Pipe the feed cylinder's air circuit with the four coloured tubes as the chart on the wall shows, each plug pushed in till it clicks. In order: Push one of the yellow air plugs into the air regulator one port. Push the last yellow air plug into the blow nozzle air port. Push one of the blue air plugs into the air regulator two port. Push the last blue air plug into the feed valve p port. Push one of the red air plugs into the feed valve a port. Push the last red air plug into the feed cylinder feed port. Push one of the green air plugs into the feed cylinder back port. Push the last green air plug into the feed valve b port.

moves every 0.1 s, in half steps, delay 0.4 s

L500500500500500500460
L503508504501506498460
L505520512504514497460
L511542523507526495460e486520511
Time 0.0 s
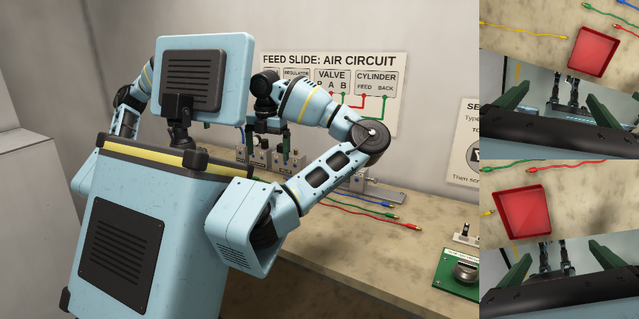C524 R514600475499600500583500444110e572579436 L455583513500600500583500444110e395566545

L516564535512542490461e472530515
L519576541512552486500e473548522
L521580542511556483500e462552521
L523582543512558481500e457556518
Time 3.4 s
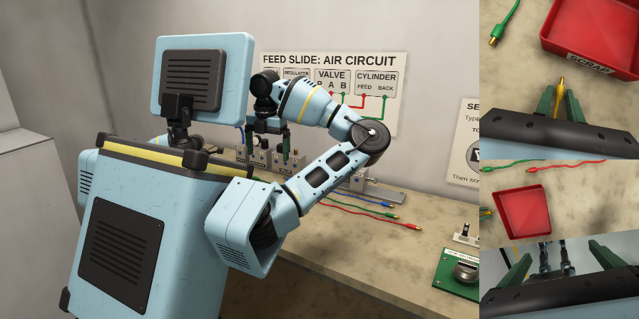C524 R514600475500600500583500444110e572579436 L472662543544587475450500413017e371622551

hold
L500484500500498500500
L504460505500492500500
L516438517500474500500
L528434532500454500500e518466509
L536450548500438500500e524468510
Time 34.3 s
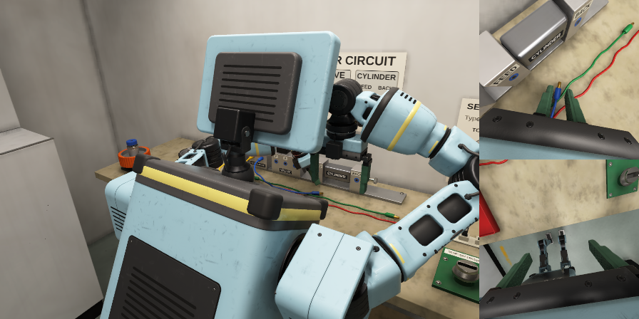C524 R552600424499600500578500437110e607579380 L564651522542591496492500400023e465609509

L500508500
hold
hold
L500508504
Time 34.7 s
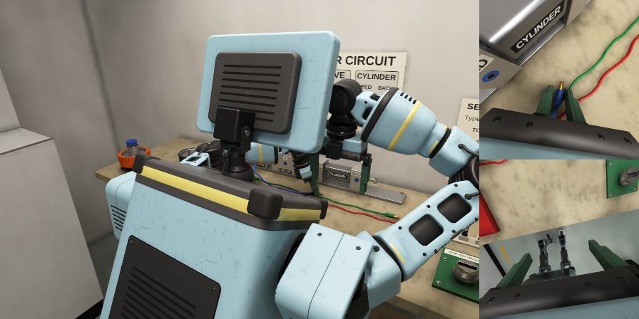C524 R552600424499600500578500437110e607579380 L564660522537593496491500400023e468612508

hold
hold
L499486502500498500500
L495460504500494500500
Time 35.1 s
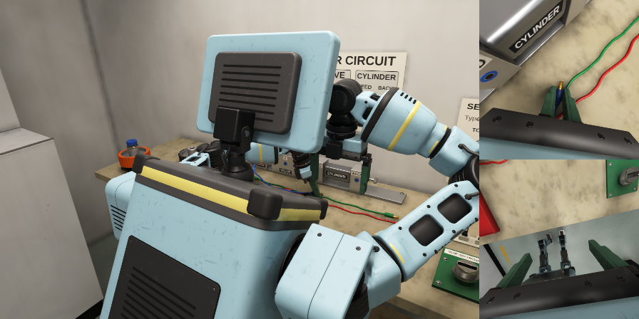C524 R552600424499600500578500437110e607579380 L564660521537593496490499400014e468612508

L480438521500482500500
L458432539500468500500
L438448556500456500500
L426468566502450501500e435474518
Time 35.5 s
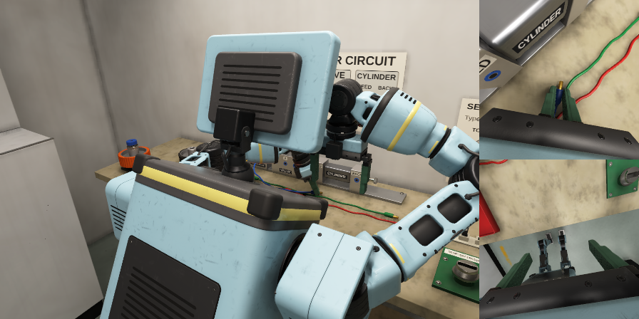C524 R552601424499600500578500437110e607579380 L564658522537593496492499400014e468612508

L420478569499450502500e432474515
L420476569500450500500
L420476569502450501500
L420478569501448503500
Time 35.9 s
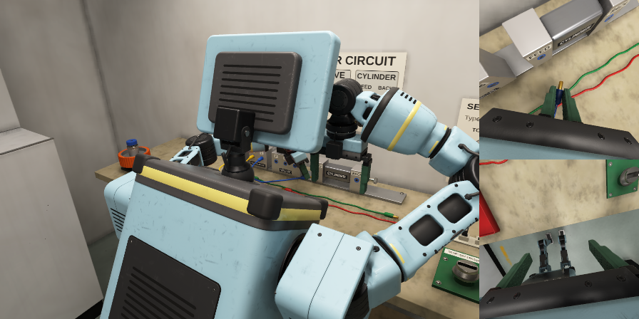C524 R552600424499600500578500437110e607579380 L553646531537593506519499402014e460606511

L422478570499448502500
L427484568500452500500e463486502
L458512561502466501500
L491538549502482501500
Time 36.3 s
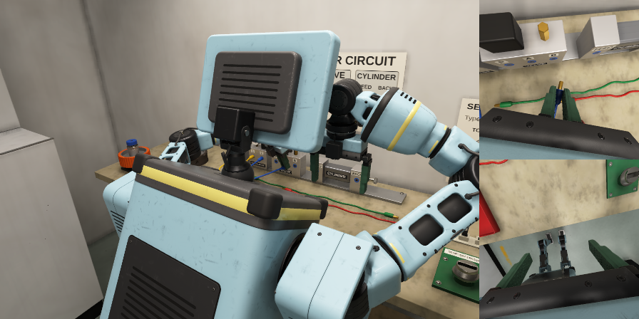C524 R552600424499600500578500437110e607579380 L535641547532593520555500416013e446601514

L510538534
L513520522
L508508511500500500500
hold
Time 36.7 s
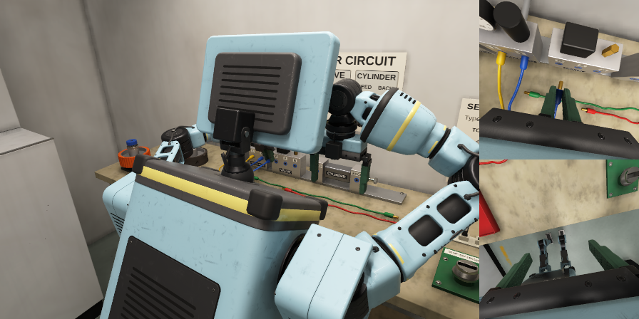C524 R552600424500600500578500437110e607579380 L523641561524593529578500437013e440600514

hold
hold
hold
L502498505504500497500
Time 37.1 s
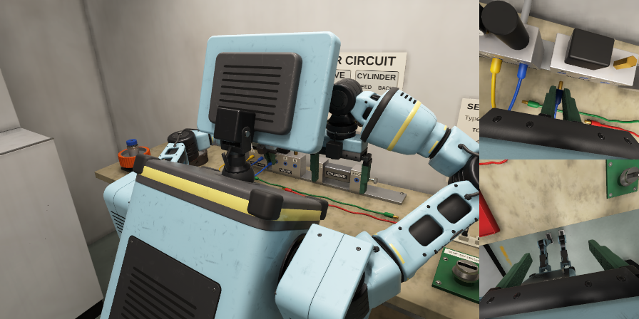C524 R552600424499600500578500437110e607579380 L525645565523593529579500438013e444602514

L503498508507500495500
L505500507506500496500
L505502507504500497500
L505506507
L504508509
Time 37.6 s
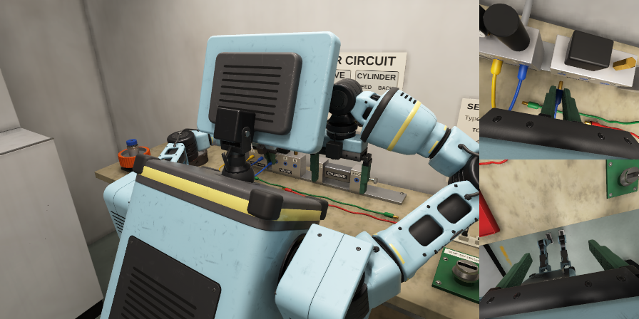C524 R552600424499600500578500437110e607579380 L526645566524592531579500438013e444602514

L506508510
L506506510
L508502511
L512498513
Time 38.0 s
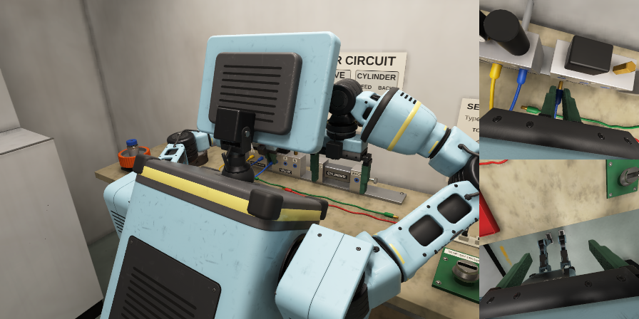C524 R552600424499600500578500437110e607579380 L527646567526591533579500438013e443603514

L514498516
L515498519
L512498515
hold
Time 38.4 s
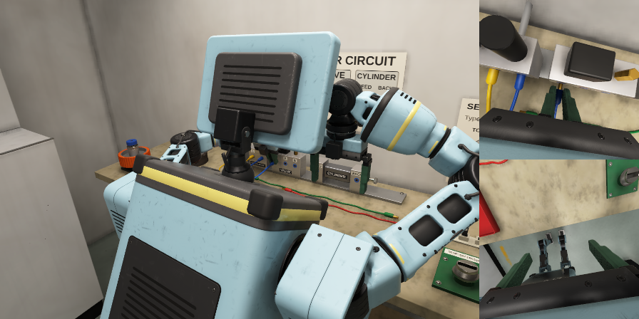C524 R552600424500600500578500437110e607579380 L528647569526591533579500438013e446604514

L506498510
L504498506
hold
L504498506
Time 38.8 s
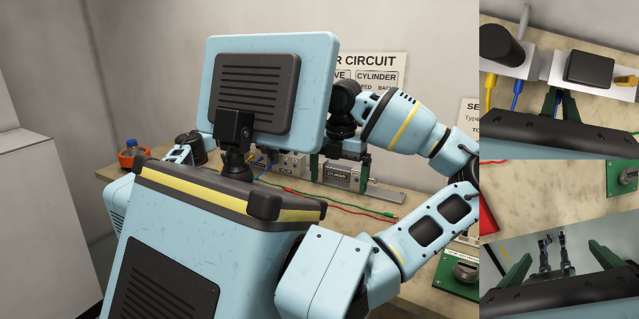C524 R552600423500600500578500437110e607579380 L529647571525592531579500438013e451604513

hold
hold
L503498504
L501498503503500499514
L502498501501500498509
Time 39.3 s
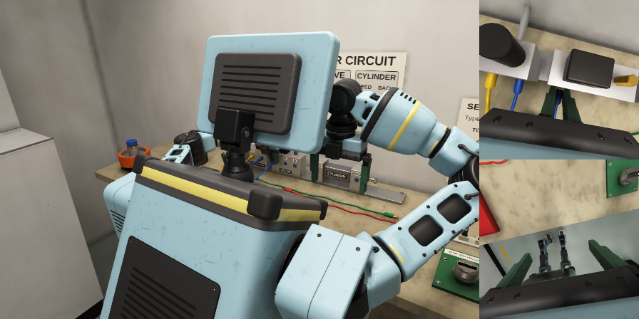C524 R552600424500600500578500437110e607579380 L529647571525591532579500438013e450604513

hold
hold
L502500501
L498506495
L494510490
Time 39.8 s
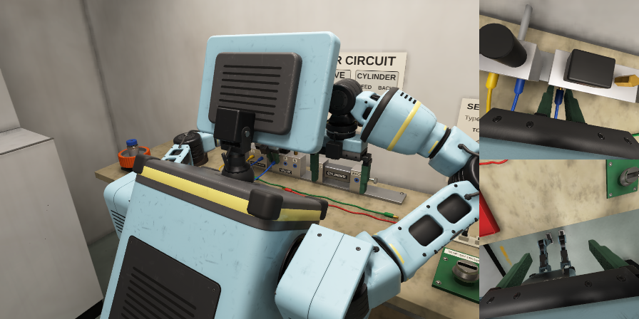C524 R552600424499600500578500437110e607579380 L529646571526591533579500438024e449604513

L495508493
L496504498
hold
L500500500500500500477
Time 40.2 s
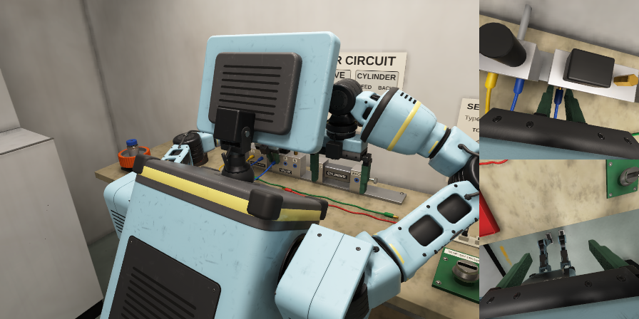C524 R552600424499600500578500437110e607579380 L529647570526591533579500438022e448604514

hold
hold
hold
hold
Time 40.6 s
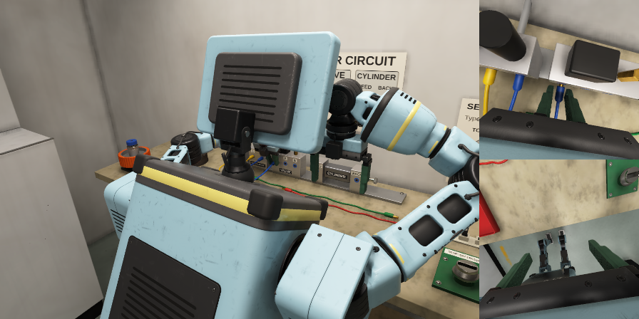C524 R552600424499600500578500437110e607579380 L528648569526591533579500438022e447605514

hold
L504500505
L506500510
L511500514
L513500518
hold
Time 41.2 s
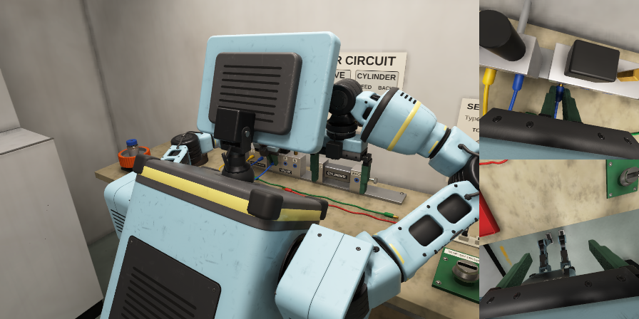C524 R552600424499600500578500437110e607579380 L528648569526591533579500438013e447605514

hold
L504500506e497490501
L499500502e486494502
L498500499503500499500e490496502
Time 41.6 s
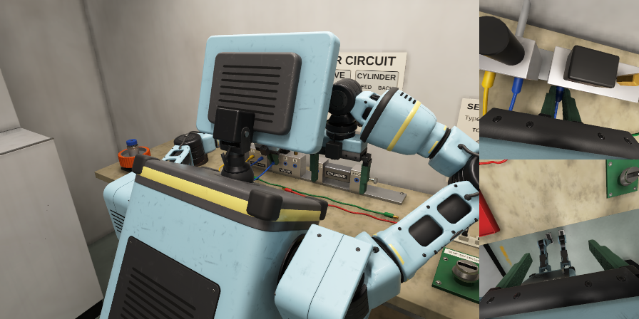C524 R552600423500600500578500437110e607579380 L529648570525592531579500438013e450605513

Le496500500
hold
hold
L498500499500500500516
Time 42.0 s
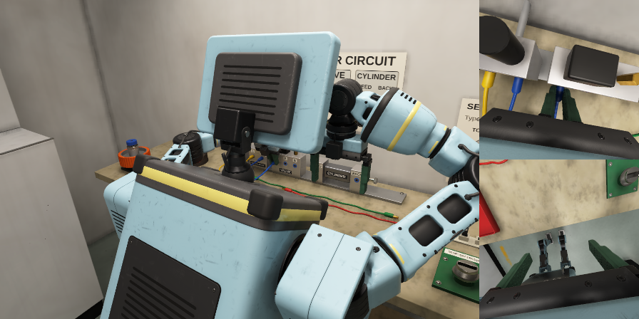C524 R553601424499600500578500437110e607579380 L529648570526591533579500438013e448604514

hold
L497498496
hold
L500500500
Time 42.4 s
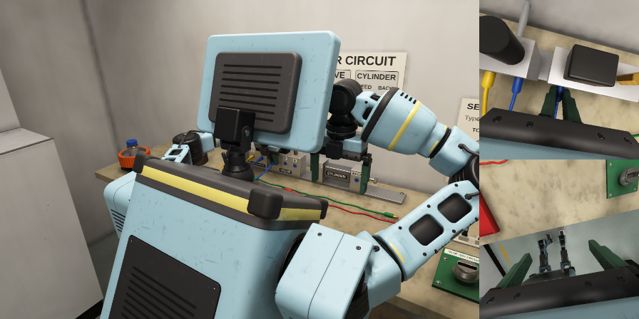C524 R552600424499600500578500437110e607579380 L529648570526591533579500438013e448604514

hold
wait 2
L496482495500496500500
L495464488502488501500
L498460472503468499500
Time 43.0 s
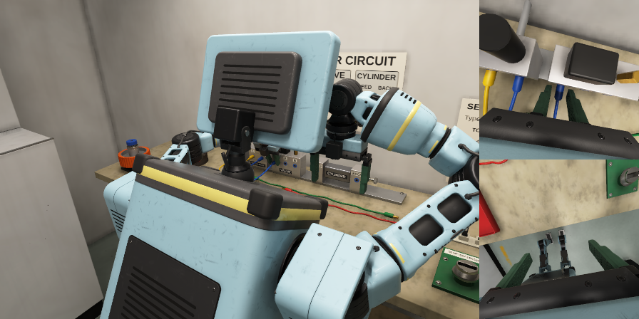C524 R552600424499600500578500437110e607579380 L529648570526591533579500438029e447604514

L507472454503446499500
L515488445503434499500e533476492
L520504443504428500510
L520508443504426500500
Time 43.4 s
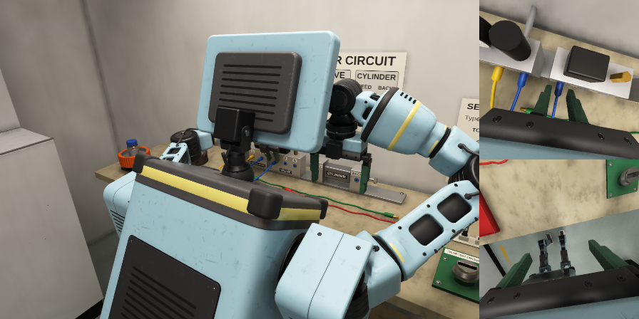C524 R552600424499600500578500437110e607579380 L528643568523591535583500444029e447602514

L521510441504424500500
L522510439504424500500
L521512437504426502500e584504467
L521512437504426502500e581504460
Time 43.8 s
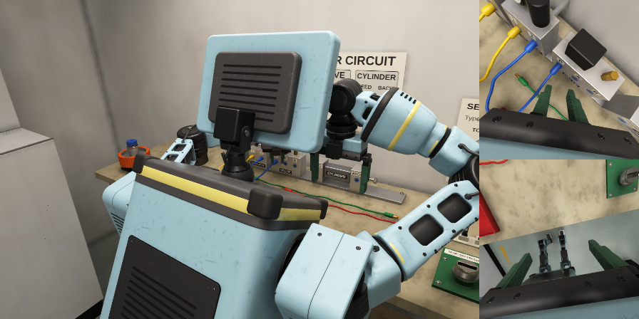C524 R552600424499600500578500437110e607579380 L531641556503589545600501492029e453598512

L520512438505430503500e578508457
L516524447503442504500
L512536463501458503500
L506538480502478501500
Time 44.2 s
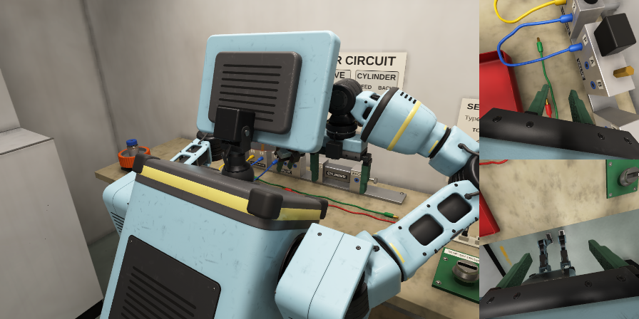C524 R552600424500600500578500437110e607579380 L536644542477588542588500548039e470598506

L501528494
L500516500500498500500
L500506500
hold
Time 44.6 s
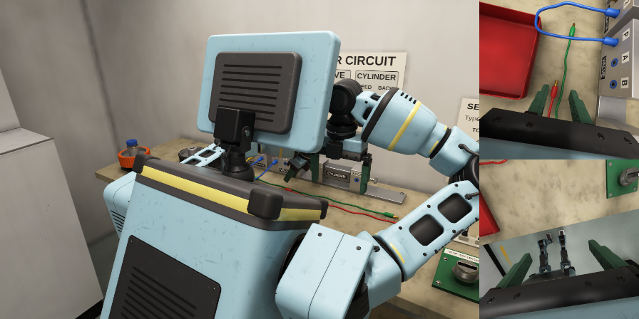C524 R552600424499600500578500437110e607579380 L539650532461587531563501578039e485602498

hold
hold
L495506497501506498482
L489512495501510498500
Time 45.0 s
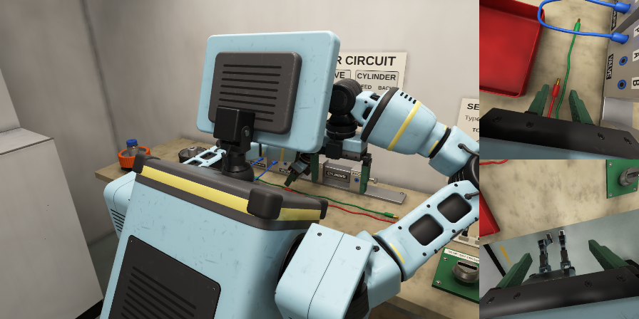C524 R552600424499600500578500437110e607579380 L539653532460586531562500579039e486605497

L488512494500510500500
L489512495500510500500e478492513
L495516497e490490506
L498516499e500494500
L501520498
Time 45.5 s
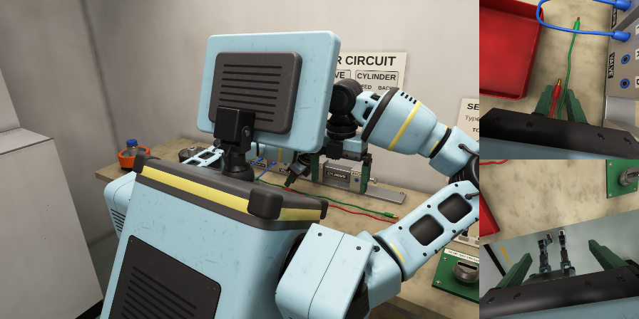C524 R552600424499600500578500437110e607579380 L538654531462587533565500576021e483605500

L500524500
L500524500
L498526499497500501478
L500512500
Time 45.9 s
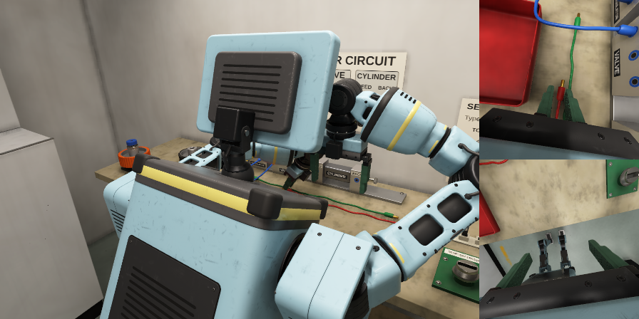C524 R552600424499600500578500437110e607579380 L536657531464587534568500573021e480604501

L500508500500500500500
hold
hold
hold
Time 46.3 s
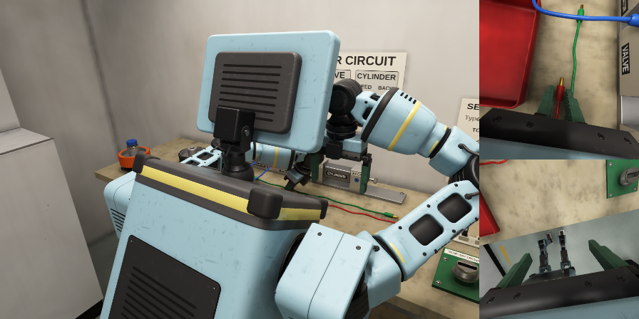C524 R552600424499600500578500437110e607579380 L537661531464587534568500574020e481606501

L499484502500504500500
L500460504500510500500
L497438514501526498500
L493434523498546499500
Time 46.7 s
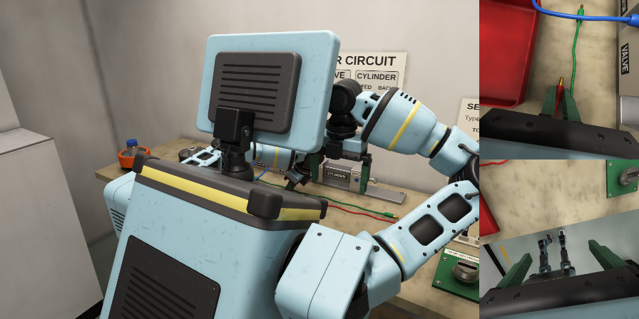C524 R552600424499600500578500437110e607579380 L537661531464586535568499574013e481606501

L487448534498562499500e434456529
L485468539500572500500
L486476540500578500500
L487476538500578500500
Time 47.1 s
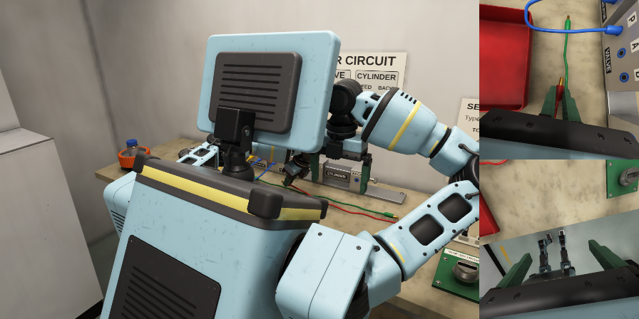C524 R553600424499600500578500437110e607579380 L536652533470587540578499562013e478602503

L485478537499576502500
L485478537499576502500e420496516
L488478537498578499500e420498511
L489486535498574499500
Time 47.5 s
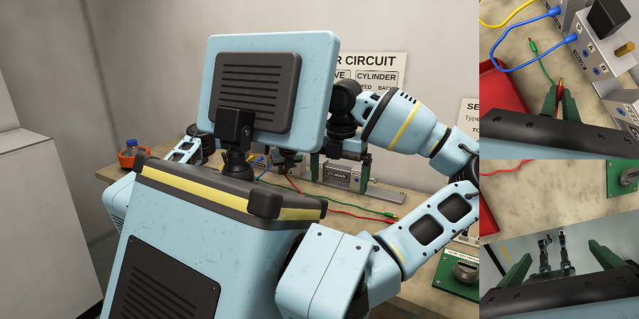C524 R552600424499600500578500437110e607579380 L533644541495587550599499511013e461595509

L502514537500552500500
L515538537500528500500
L519536530500512500500
L515520519
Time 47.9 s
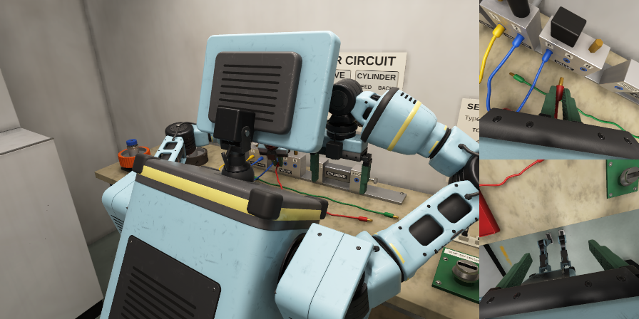C524 R552601424499600500578500437110e607579380 L530640549523587544589499454013e443595513

L509508509
L503502504
hold
hold
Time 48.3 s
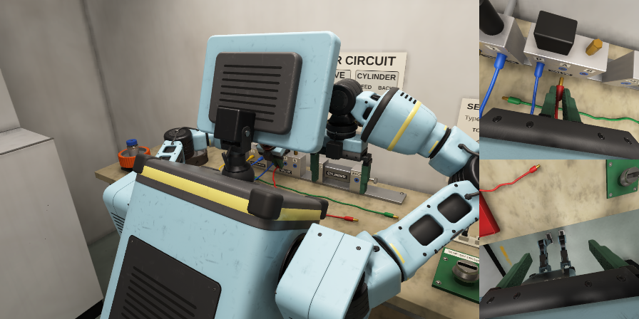C524 R553600424499600500578500437110e607579380 L533646556531587538578499438013e441600514

L500500500
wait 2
L503502504
L504504509
L506504510
L506504510
L504506509
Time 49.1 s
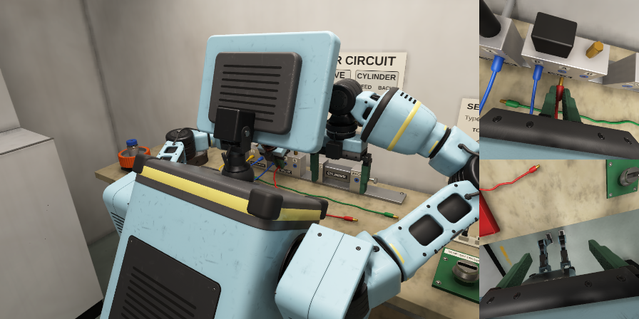C524 R552600424499600500578500437110e607579380 L534646557531587539578499438013e442601514

L504504509
L508502511
L512500515
L516500522502500501500
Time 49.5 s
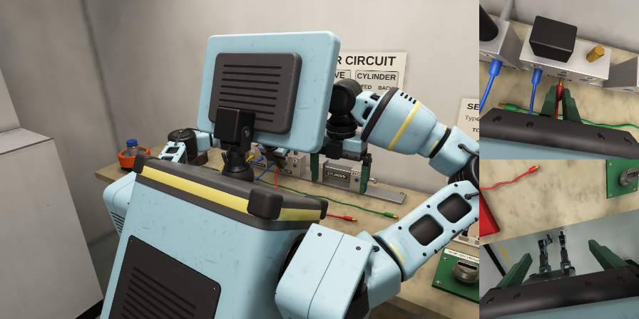C524 R552600424499600500578500437110e607579380 L535647559531587539578499438013e444601514

L519500525
L515500519
hold
L504500506
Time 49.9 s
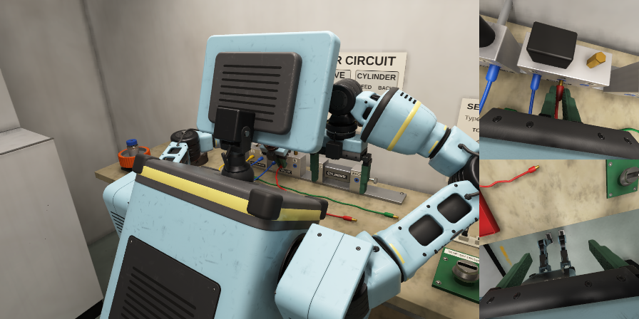C524 R552600424500600500578500437110e607579380 L536647561531587538578499438013e447602513

L499500502e490492502
L500500500
hold
hold
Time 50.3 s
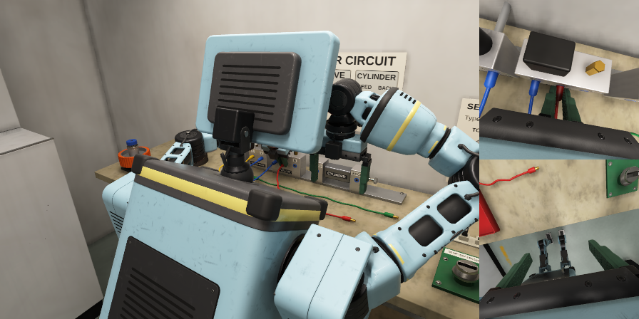C524 R552600423500600500578500437110e607579380 L538647563530588538578500438013e450602513

L500500500500500500517
L498500499
hold
hold
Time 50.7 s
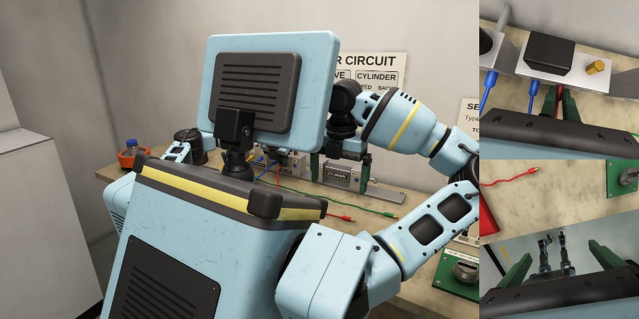C524 R552600424499600500578500437110e607579380 L538648563531587539578500438013e449601513

hold
hold
hold
L497482492500504500500
L498464481500510500500
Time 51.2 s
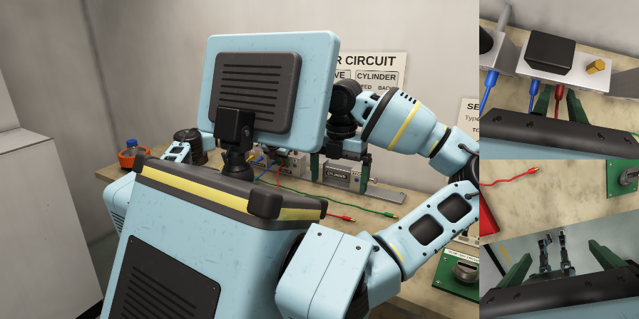C524 R552600424499600500578500437110e607579380 L538647563531587539578500438030e449601513

L513460453500524500500
L531470426500540500500
L544486408500548500500e500496500
L553502401500548500510e510500498
L556508398500550500500e521506497
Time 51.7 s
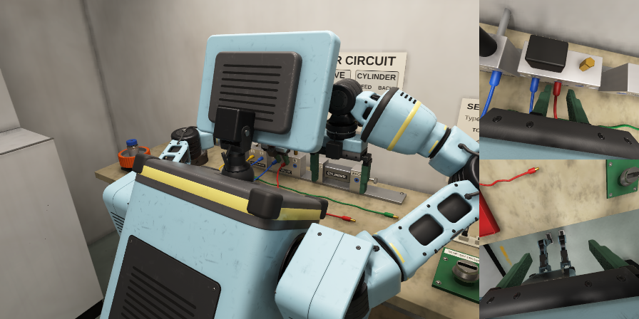C524 R552600424499600500578500437110e607579380 L538643560533587537575500433030e447600513

L555506400498550499500e529508497
L555508400498550499500e534510495
L553508399500550500500e538508492
L553506399500550500500e546510490
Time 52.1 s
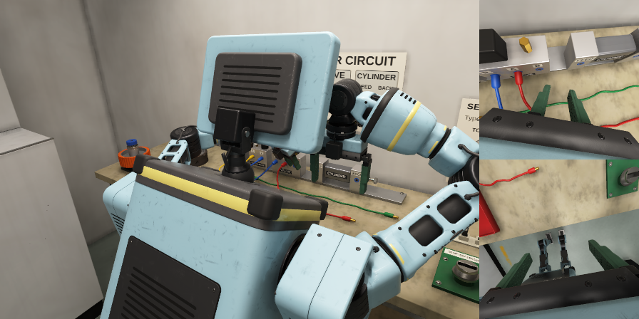C524 R552600424499600500578500437110e607579380 L548640539544587524547501411040e447599513

L553508399498550499500e549512487
L551510400498550499500
L551506400498550499500
L549510399500548500500
